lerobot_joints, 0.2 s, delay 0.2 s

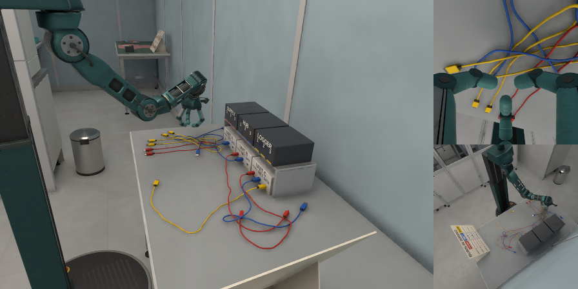R joints -9 38 76 37 -98 130, 558 144 74, -13 1 -99, -31 -95 3, 28, tips 0 -21 137, 19 11 137, -20 12 137. Torso joints 663. Base. Camera -25 -1034 596, 48 77 -42, 85 -52 3
{"j1.pos": -8.7, "j2.pos": 38.2, "j3.pos": 75.6, "j4.pos": 36.9, "j5.pos": -98.0, "j6.pos": 130.4, "grip.pos": 19, "thumb_x.pos": 0.0, "thumb_y.pos": -21.5, "thumb_z.pos": 136.9, "index_x.pos": 18.9, "index_y.pos": 10.9, "index_z.pos": 136.8, "middle_x.pos": -20.1, "middle_y.pos": 11.6, "middle_z.pos": 136.9, "t1.pos": 663.3, "forward.pos": 0.0, "left.pos": 0.0, "turn_left.pos": 0.0}

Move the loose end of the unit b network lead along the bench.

{"j1.pos": 11.6, "j2.pos": 19.7, "j3.pos": 100.1, "j4.pos": 54.5, "j5.pos": -94.1, "j6.pos": 130.6, "grip.pos": 12, "thumb_x.pos": 0.0, "thumb_y.pos": -16.9, "thumb_z.pos": 133.8, "index_x.pos": 10.8, "index_y.pos": 6.3, "index_z.pos": 132.0, "middle_x.pos": -11.7, "middle_y.pos": 6.8, "middle_z.pos": 132.0, "t1.pos": 663.3, "forward.pos": 0.0, "left.pos": 0.0, "turn_left.pos": 0.0}
